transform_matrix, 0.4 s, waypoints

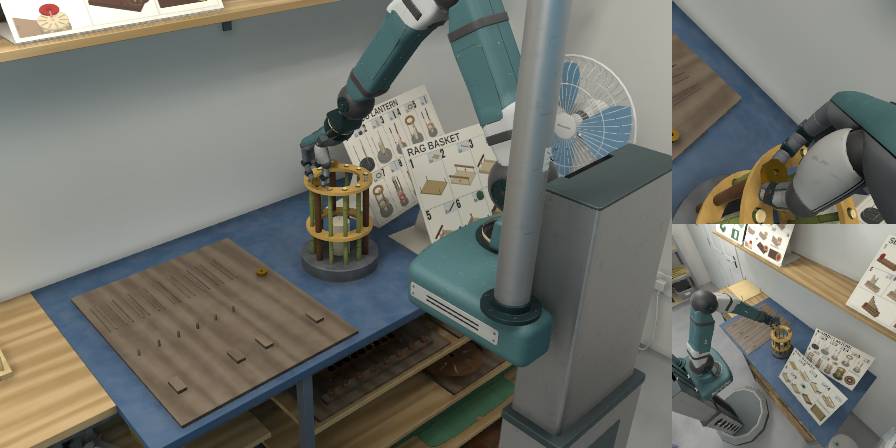R 577 31 1098, 0 0 -100, 100 3 0, 11, tips 13 28 124, 16 63 126, 7 45 69. Base. Camera -541 906 1764, 67 -56 -48, -65 -76 -2
matrix: -0.030 1.000 0.002 0.577 1.000 0.030 0.000 0.031 0.000 0.002 -1.000 1.098; gripper: 0.011; thumb: 0.013 0.028 0.124; index: 0.016 0.063 0.126; middle: 0.007 0.045 0.069
base: 0.000 0.000 0.000

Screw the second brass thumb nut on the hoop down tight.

matrix: -0.045 0.999 0.003 0.577 0.999 0.045 0.002 0.031 0.002 0.003 -1.000 1.099; gripper: 0.017; thumb: 0.008 0.025 0.124; index: 0.021 0.067 0.126; middle: 0.007 0.045 0.068
base: 0.001 0.000 0.000
